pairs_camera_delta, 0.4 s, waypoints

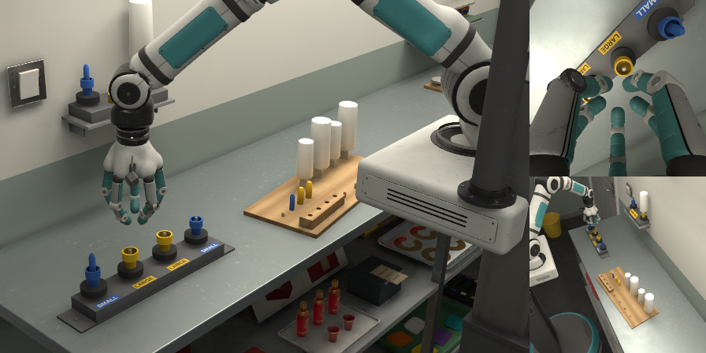R -245 68 1488, -5 90 44, -69 -35 64, 31, tips 0 -23 146, 22 -7 147, 14 19 146, -14 19 146, -22 -7 147. Base. Camera 865, 4 -90 -42

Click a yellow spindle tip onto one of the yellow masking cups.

position x=+101 y=-34 z=+107 rotation rx=+1.7 ry=+9.8 rz=+5.6 grip=+1 thumb thumb_x=+0 thumb_y=+0 thumb_z=+0 index index_x=+0 index_y=+0 index_z=+0 middle middle_x=+0 middle_y=+1 middle_z=+0 ring ring_x=+0 ring_y=+0 ring_z=+0 little little_x=+0 little_y=+0 little_z=+0
